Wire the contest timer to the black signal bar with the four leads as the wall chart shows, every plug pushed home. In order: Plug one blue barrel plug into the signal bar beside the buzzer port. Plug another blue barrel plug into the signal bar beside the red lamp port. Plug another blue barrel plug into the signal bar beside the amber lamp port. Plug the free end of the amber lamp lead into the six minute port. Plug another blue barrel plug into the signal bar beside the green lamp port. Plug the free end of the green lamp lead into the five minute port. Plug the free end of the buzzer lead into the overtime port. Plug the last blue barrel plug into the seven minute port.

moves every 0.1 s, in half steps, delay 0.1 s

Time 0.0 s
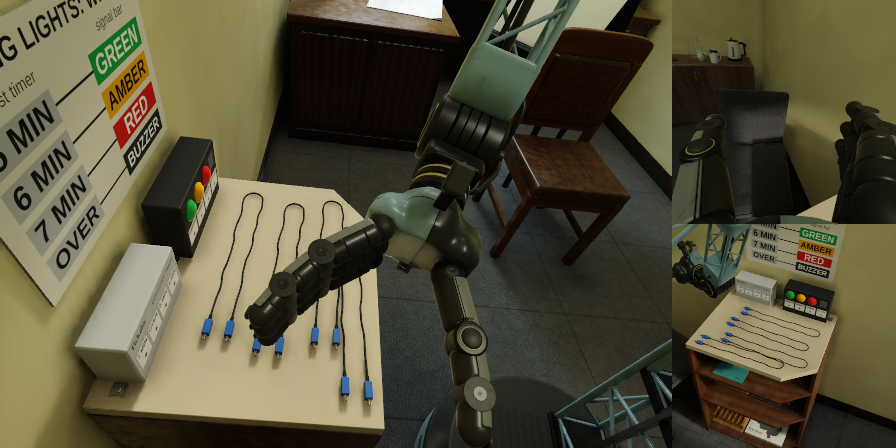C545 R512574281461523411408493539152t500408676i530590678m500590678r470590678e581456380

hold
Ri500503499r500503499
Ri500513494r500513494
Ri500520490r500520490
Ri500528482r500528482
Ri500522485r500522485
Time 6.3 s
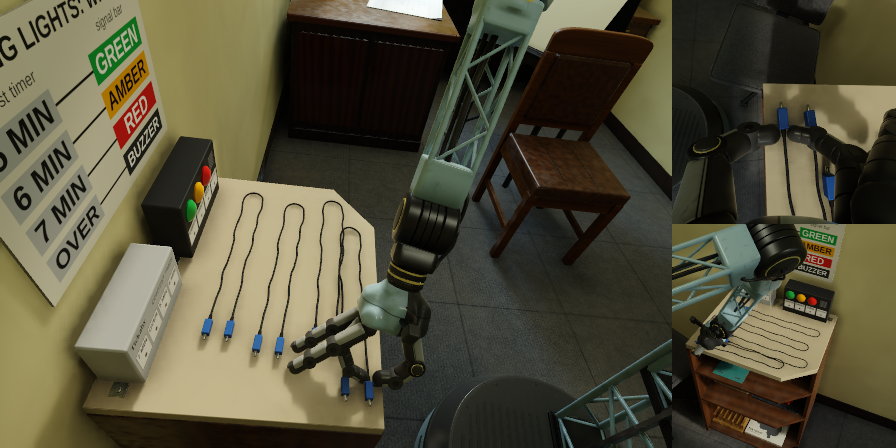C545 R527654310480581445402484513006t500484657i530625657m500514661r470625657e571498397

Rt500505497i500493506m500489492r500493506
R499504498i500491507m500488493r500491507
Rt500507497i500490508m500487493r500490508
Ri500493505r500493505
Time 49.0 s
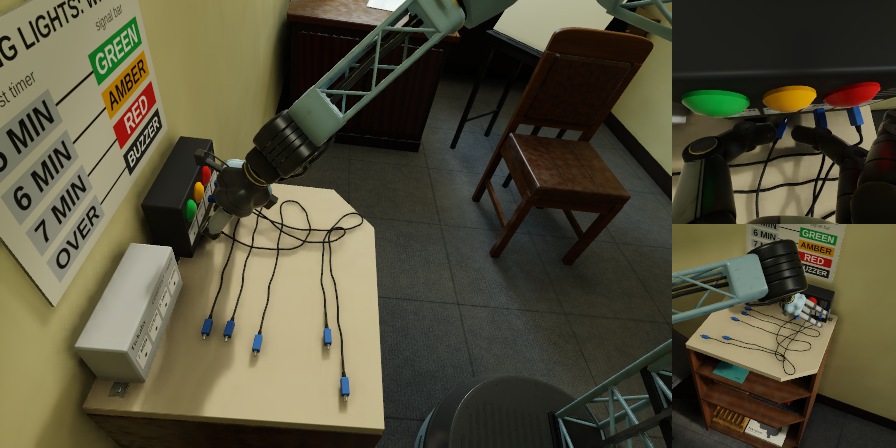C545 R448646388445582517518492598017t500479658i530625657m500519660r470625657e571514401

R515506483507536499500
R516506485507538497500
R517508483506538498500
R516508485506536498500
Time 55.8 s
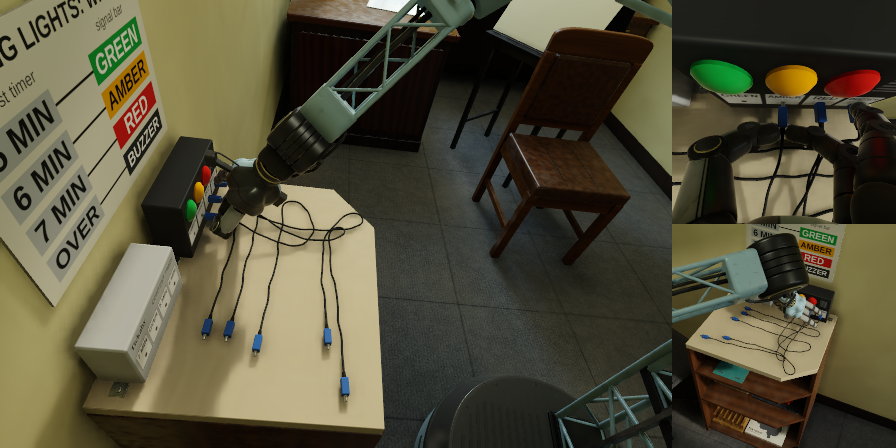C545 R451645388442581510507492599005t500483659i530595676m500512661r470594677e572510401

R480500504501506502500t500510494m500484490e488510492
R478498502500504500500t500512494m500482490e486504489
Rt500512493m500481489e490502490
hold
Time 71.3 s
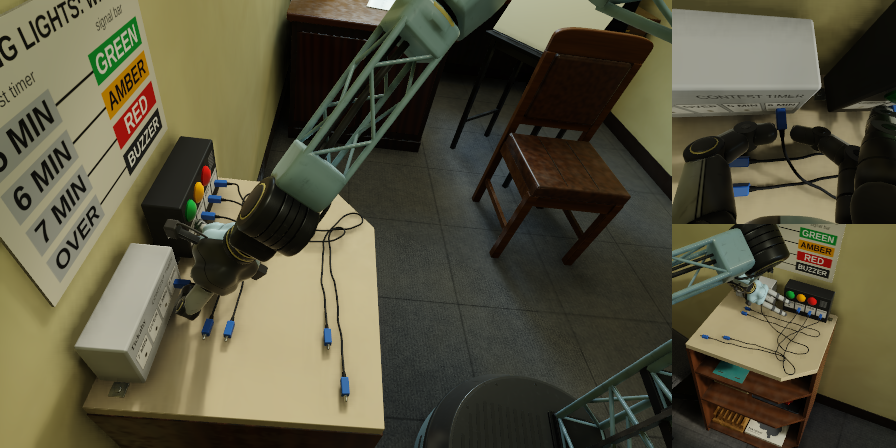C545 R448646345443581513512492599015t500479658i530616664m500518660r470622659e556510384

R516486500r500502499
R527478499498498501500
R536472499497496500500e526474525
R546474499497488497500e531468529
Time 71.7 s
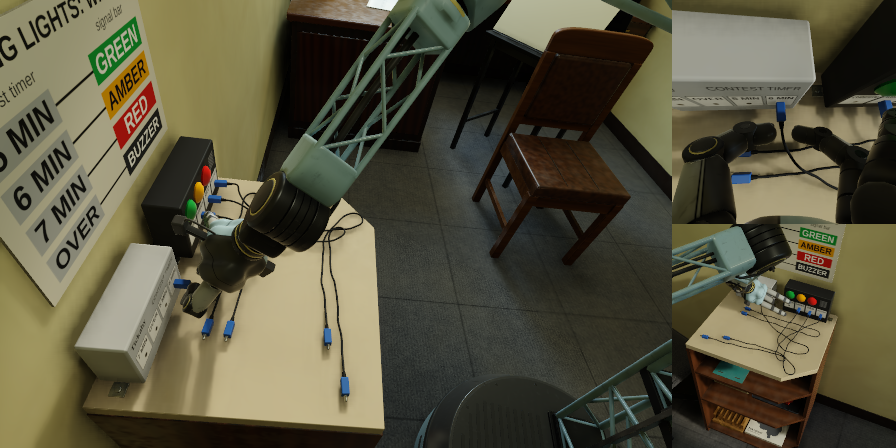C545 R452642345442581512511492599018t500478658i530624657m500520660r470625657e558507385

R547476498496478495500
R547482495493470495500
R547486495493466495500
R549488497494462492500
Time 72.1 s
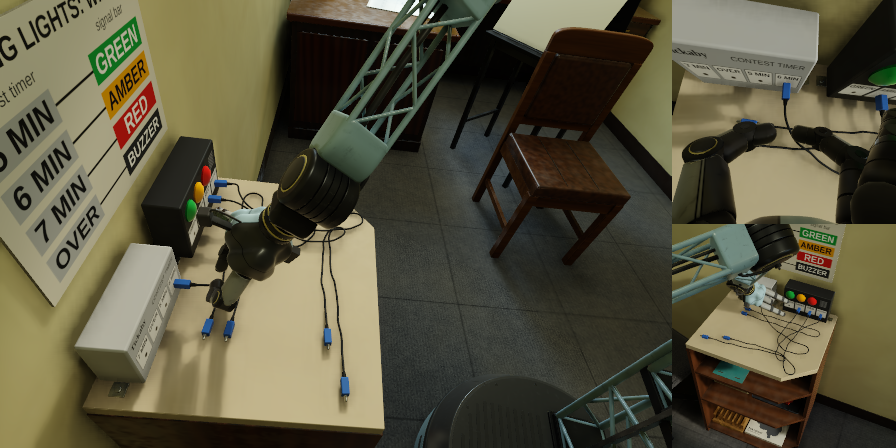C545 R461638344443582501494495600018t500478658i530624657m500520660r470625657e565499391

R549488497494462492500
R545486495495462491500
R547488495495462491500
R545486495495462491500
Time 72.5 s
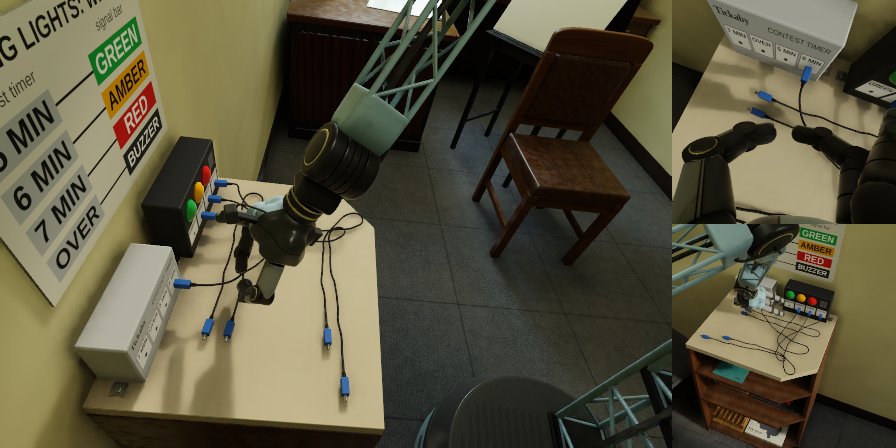C545 R470636343449585486471498596018t500478658i530624657m500520660r470625657e569488391

R546486496495464491500
R545484495497464490500
R546486493498462488500
R546486493498462488500
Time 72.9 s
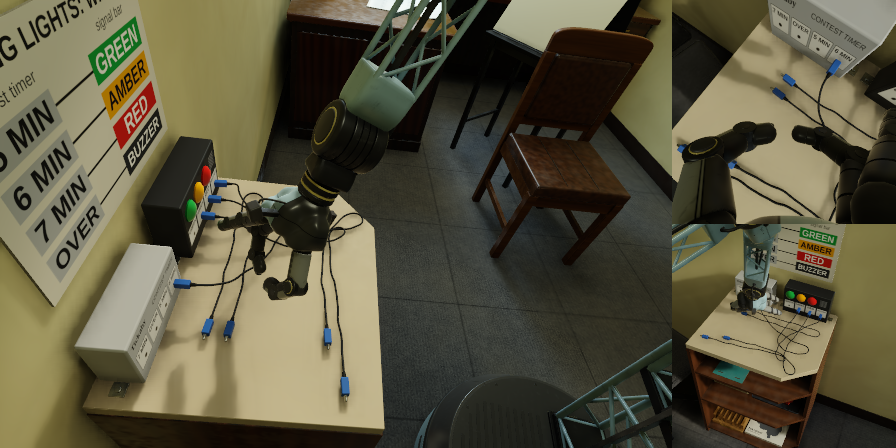C545 R481633341460587470444503583018t500478658i530625657m500520660r470625657e567475381

R545486495498462488500e478466438
R545488495500462490500e480472444
R543488493500462490500e482478450
R541488493501462489500e482484455
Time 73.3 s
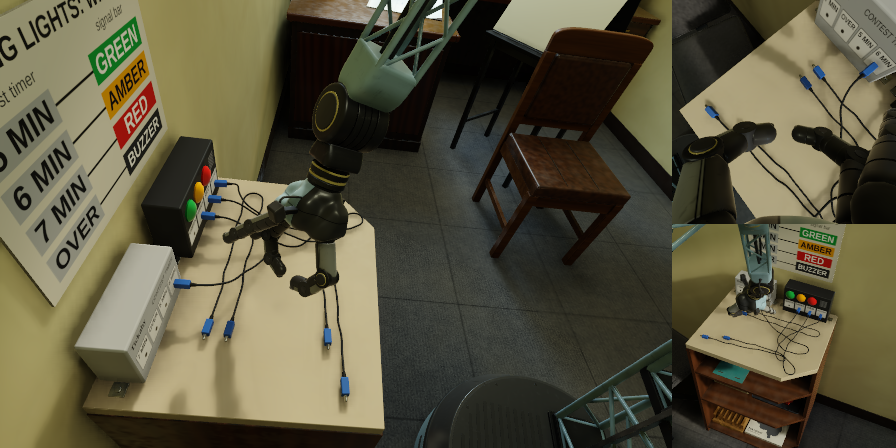C545 R490630340473588461426507567018t500478658i530625657m500520660r470625657e564467370

R536490494502462490500e482488458
R525500490502460490500e474500459
R513510487502462490500
R497518487504462489500
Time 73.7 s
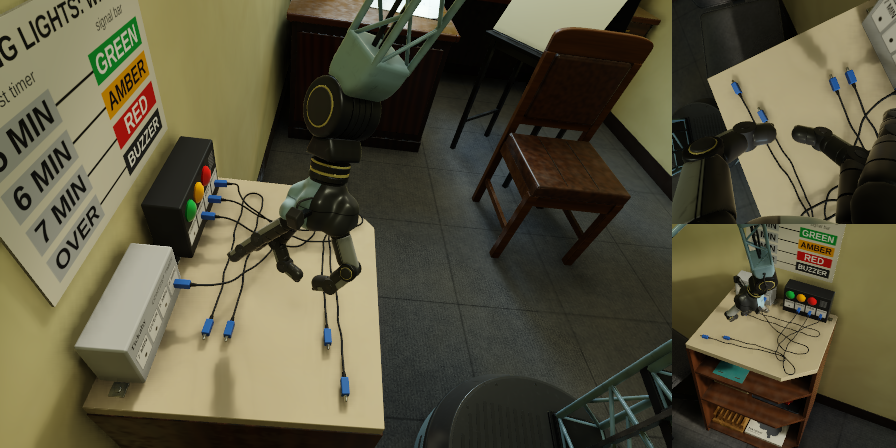C545 R498629338490590457411511545018t500478658i530625657m500520660r470625657e560465362

R490522488504462489500
R487526484505462491500
R487528484505464493500
R486524483505466493500
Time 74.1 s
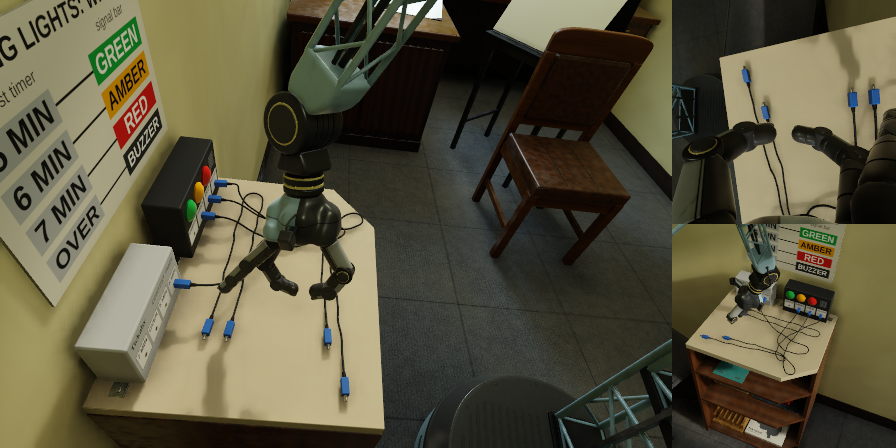C545 R497634335509591460403517517018t500478658i530625657m500520660r470625657e552472354

R489522486505468493500
R491516489505474496500
R494510492503484497500
R497504497502492499500
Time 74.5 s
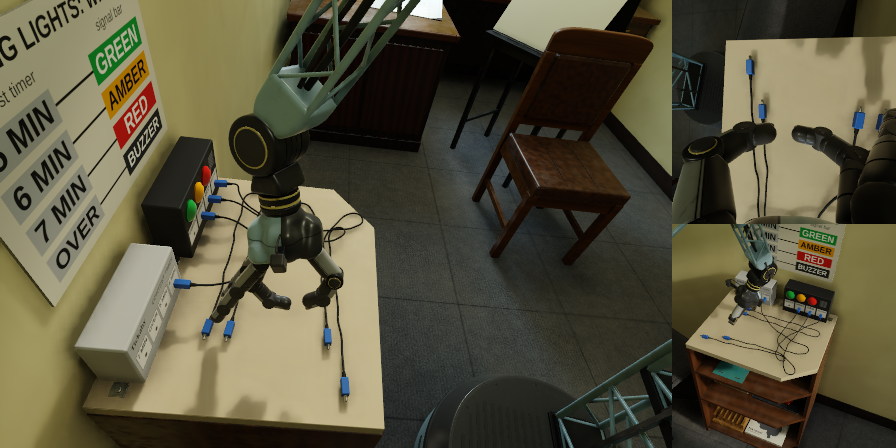C545 R495638332520592465402520498018t500478658i530625657m500520660r470625657e546478347

hold
hold
hold
hold
R495506484
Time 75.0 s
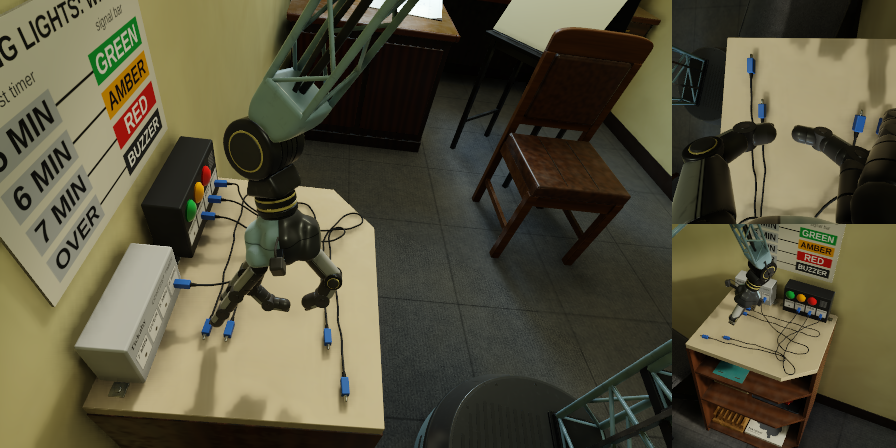C545 R495638332521592466402521495018t500478658i530625657m500520660r470625657e545479345

R490512469
R486522460503502500500
R487528464
R492530478
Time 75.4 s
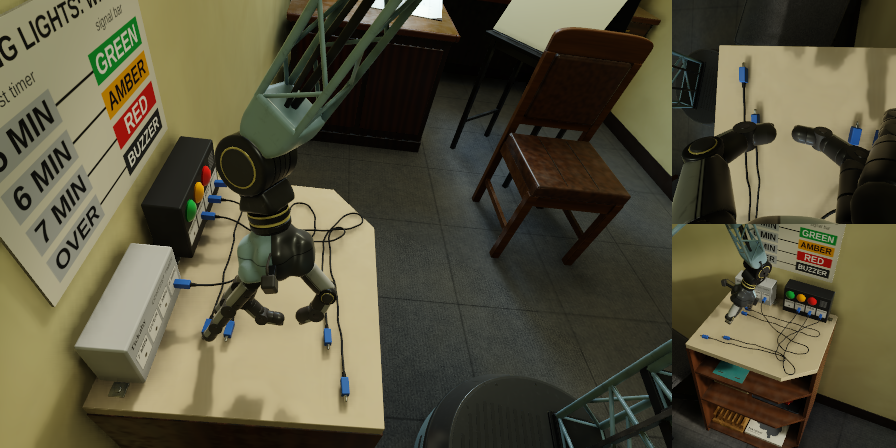C545 R493642326521592467402521496018t500478658i530625657m500520660r470625657e543481342

R499528493
R506518501
R516510500r500499501
R528506500
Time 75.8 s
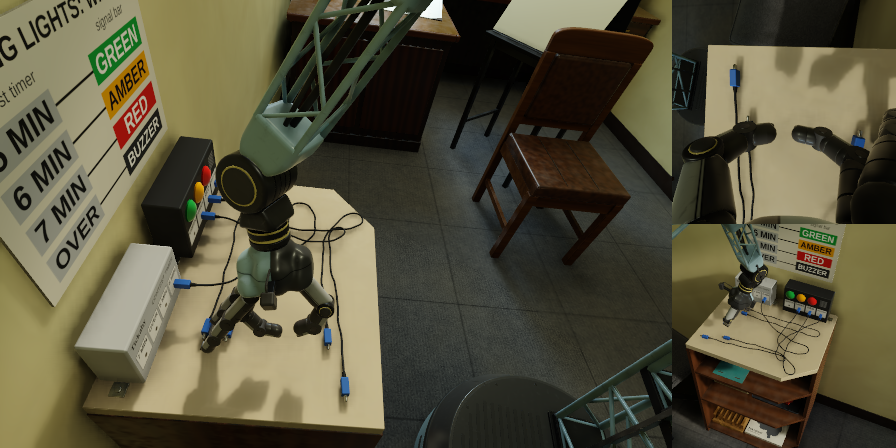C545 R493646324520593468402520496018t500478658i530625657m500520660r470627655e541485341

R544502500r500498502
R554500500r500495505
R556500499r500496504
R558500502r500495504
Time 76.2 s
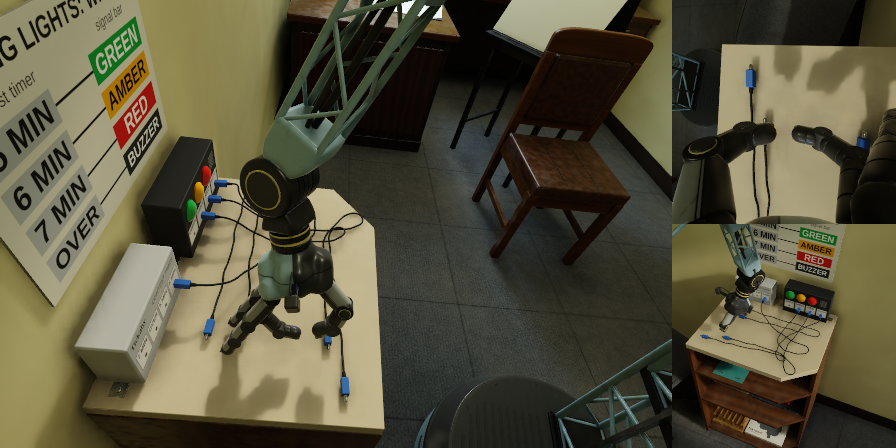C545 R502647324520592467402520496018t500478658i530625657m500520660r470627655e543482343

R559498506499500498500
R560500511
R557500513
R548498512r500501500
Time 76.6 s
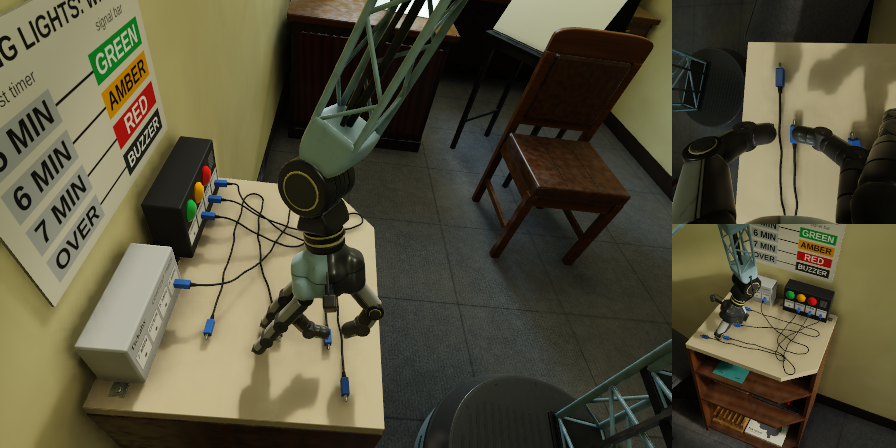C545 R514647325520592467402520496018t500478658i530625657m500520660r470623658e546477347

R537494511r500502499
R518484506
R497472505498498501500
R473474511493492508500e511490514
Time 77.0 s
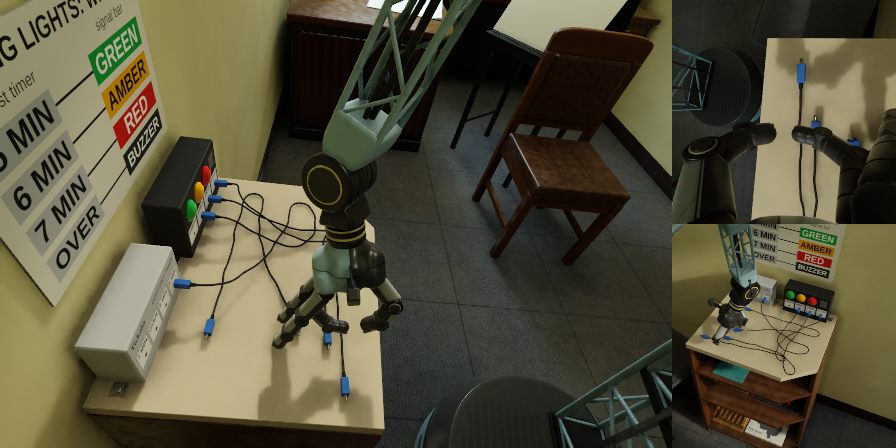C545 R520644327520592467402520496018t500478658i530625657m500520660r470625657e549474350

R457488520489486512500
R446504528484482515500
R441512532480480519500
R440516534478478520500
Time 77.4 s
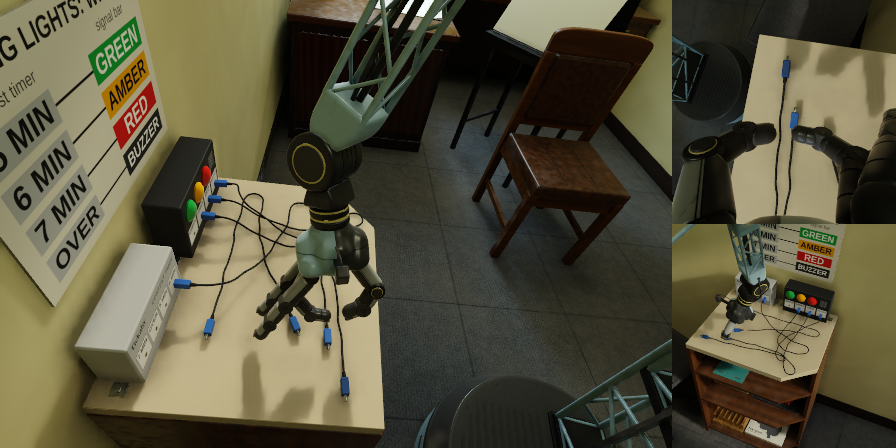C545 R511642332516591461402510484018t500478658i530625657m500520660r470625657e551475356

R437518533477478519500
R436518532475478517500
R440516531475478517500
R452514526481482515500
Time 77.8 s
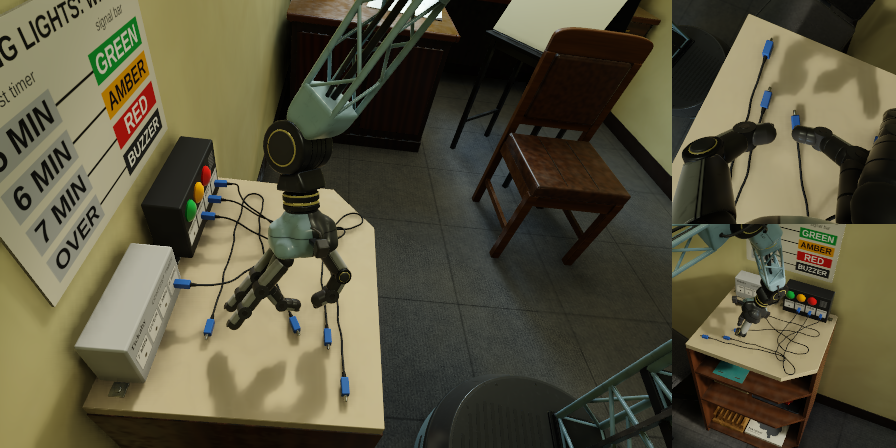C545 R497646338512585448406493467018t500478658i530625657m500520660r470625657e554489372

R465510518486488511500
R482506509491494505500
R495502504
hold
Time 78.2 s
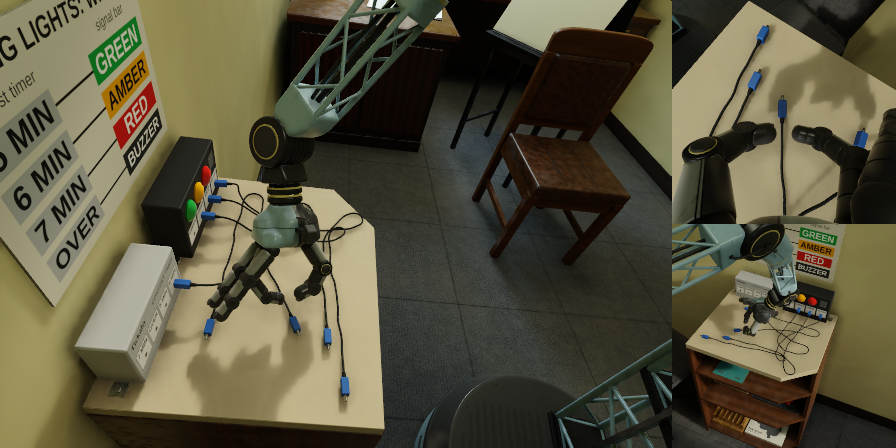C545 R491647341512581442409485460018t500478658i530625657m500520660r470625657e555500379

R500500497501500502500
hold
hold
hold
R502504499500502500500
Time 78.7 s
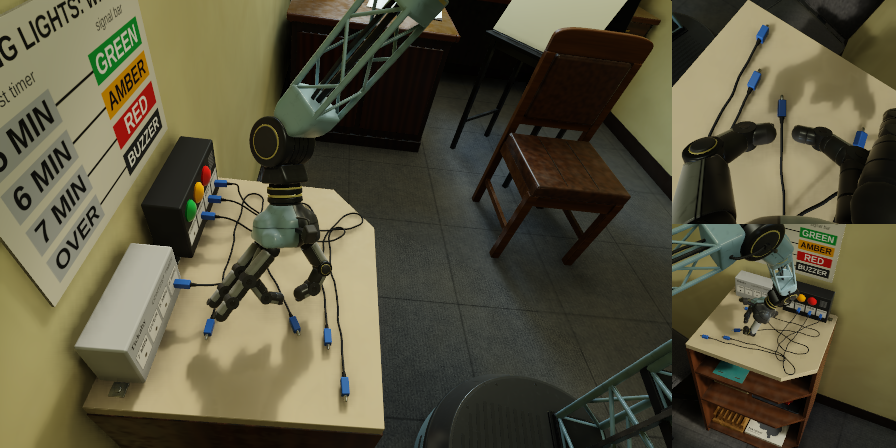C545 R491647341511581442410484460018t500478658i530625657m500520660r470625657e555500379

R502508496500506500500
R502516493500510500500
R504522489500512500500
R506526488500512500500
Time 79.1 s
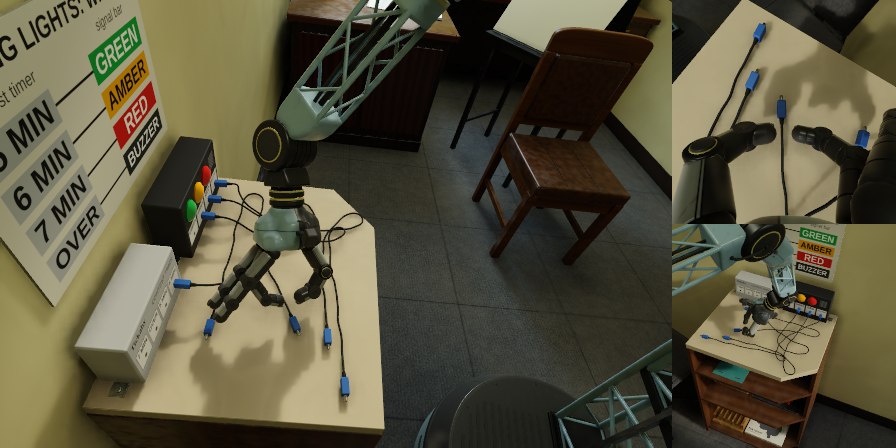C545 R491649340509581442408484464018t500478658i530625657m500520660r470625657e555501379

R506524488500512500500
R506518488500508500500
R504512489500504500500
R504508492500502500500
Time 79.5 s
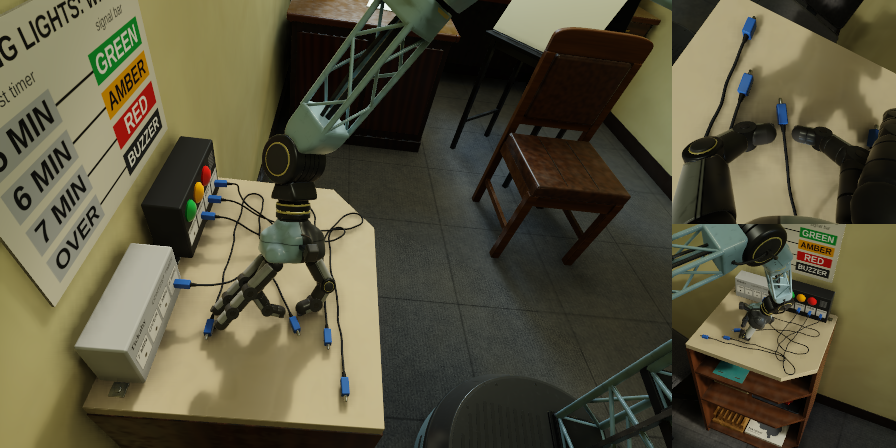C545 R492654338505581441406485471017t500479657i530625657m500520660r470625657e555503381

R504506492
Rt500501502m500496500
Rt500502502m500495500
Rt500502502m500495500
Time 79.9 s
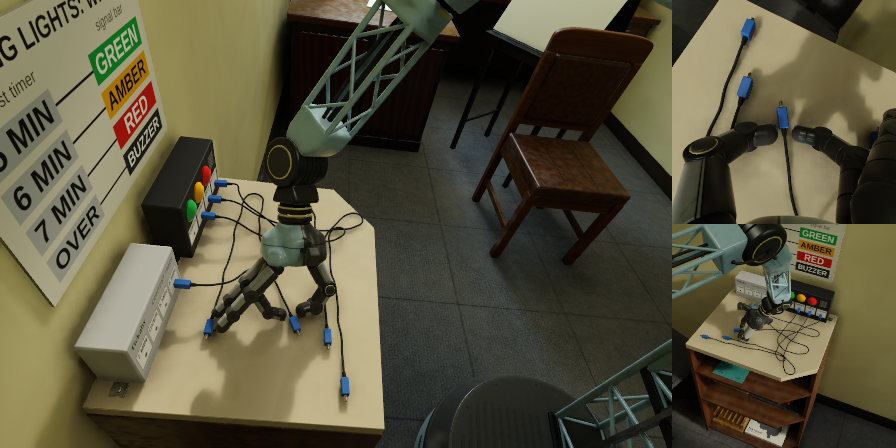C545 R493654337505581441405485472015t500481656i530625657m500519660r470625657e555503380

Rt500502502m500495500
Rt500502502m500495500
Rt500502502m500495500
Rt500499500m500498498
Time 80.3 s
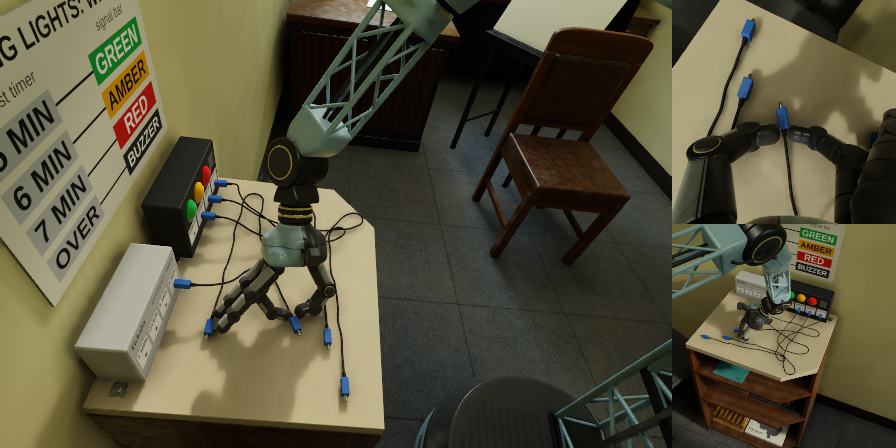C545 R493654337505581441405485472007t500483657i530625657m500514660r470625657e555503380

Rt500502498i500496504m500493495r500497502
Rt500505497i500493506m500488492r500493506
Rt500506497i500493506m500488493r500492506
Rt500507497i500492506m500487493r500492506
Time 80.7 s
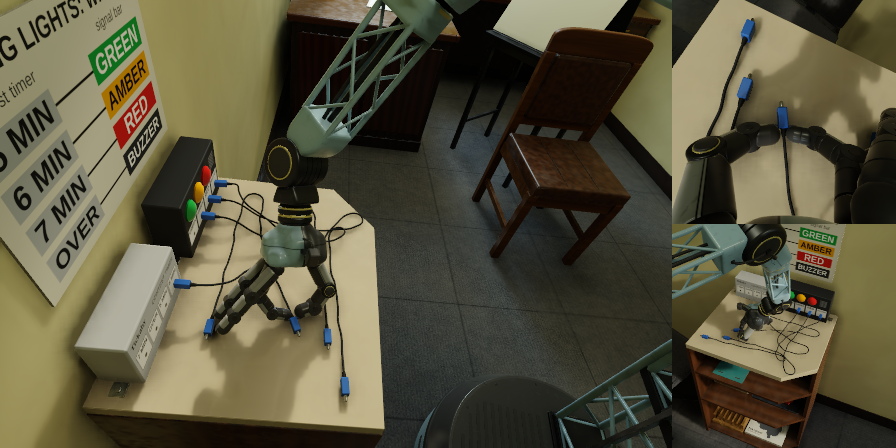C545 R493654336505581441405485472006t500483656i530622660m500513660r470621660e555503380

Ri500492506r500492506
Ri500492506r500492505
Ri500492505r500492505
Ri500492505r500492505
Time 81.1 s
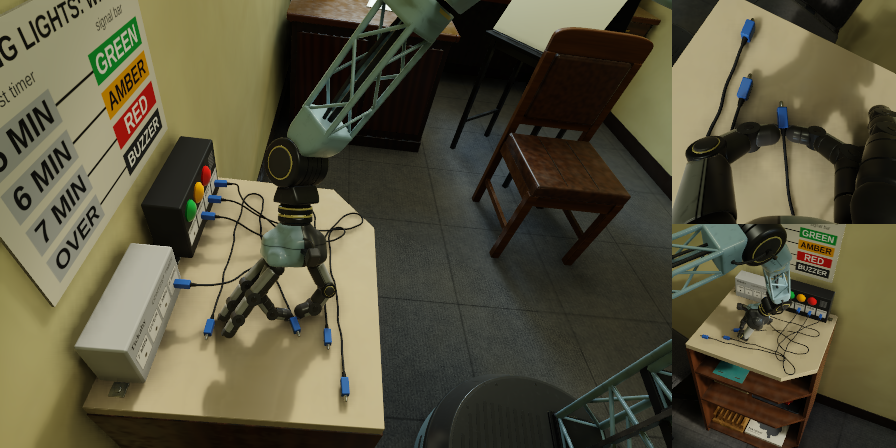C545 R493654336504581441405485472006t500483656i530612667m500513660r470614665e555503380

R502502499i500494504r500492505
R502494499i500493504r500492505
R504484499500502497500
R507472502500504497500i500498501r500492505
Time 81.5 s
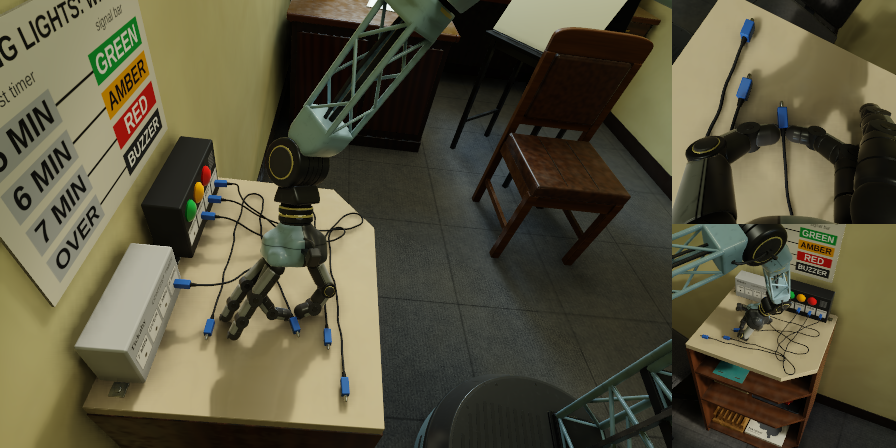C545 R493654336504581441405484472006t500483657i530604672m500512660r470611668e556502381

R506466508502510499500t500507497i500498501m500489494r500492505
R504470515502520499500t500504498i500497501m500493497r500492504
R502476519502528499500i500497501m500495497r500492504
R505484522502534499500i500498501
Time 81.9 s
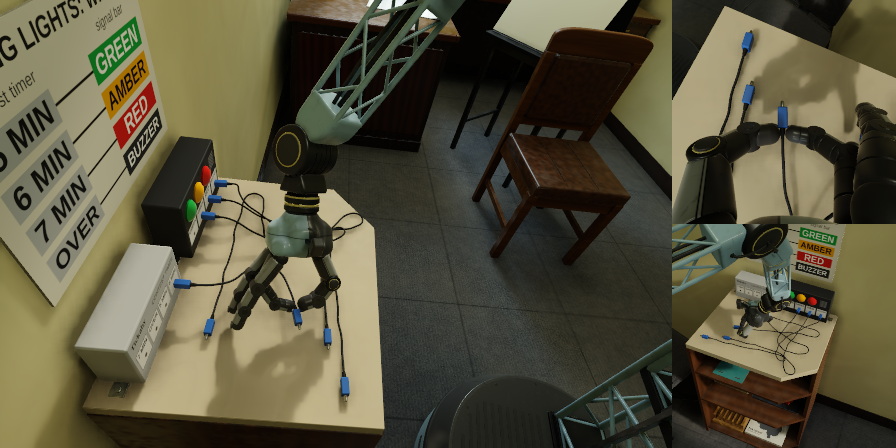C545 R494648338500581442403485480005t500483658i530600674m500512660r470601674e558495382

R505486525503538500500t500505497i500497501m500493496r500496502
R505488525503538500500t500506497m500492496r500498501
R503488526503538497500m500491495
R503490526503540497500t500507496i500499500m500489494
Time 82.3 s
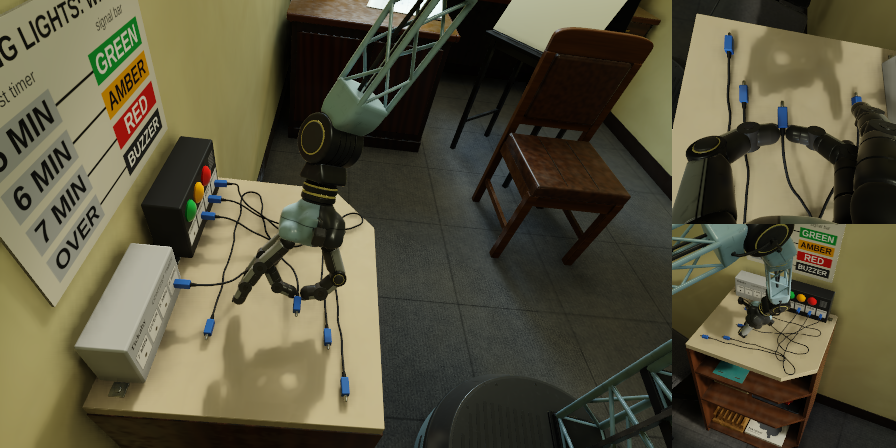C545 R494645343485583445401486505005t500483657i530596676m500512660r470595676e565489387

R502488524502540499500t500508495m500488493
R503488526502538499500
R502488524503538497500t500509495m500487493
R503490523503538497500
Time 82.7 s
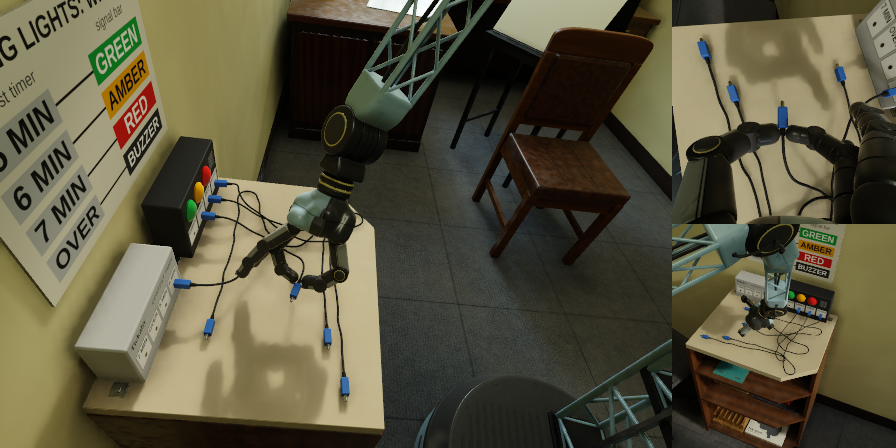C545 R494643349472584453406488533005t500483657i530594676m500512660r470595676e571485392

R500488523502538499500
R497490525502540499500
R486492524502540499500
R475496523500538500500
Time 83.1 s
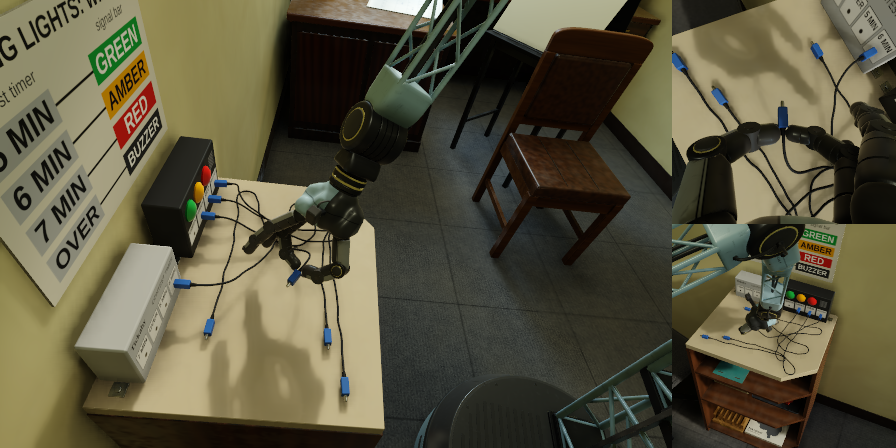C545 R494641354462585463419489558005t500483658i530595676m500512660r470595676e577482396

R463500525498538501500
R457502527497538503500
R453502525497538503500
R453502525497540503500
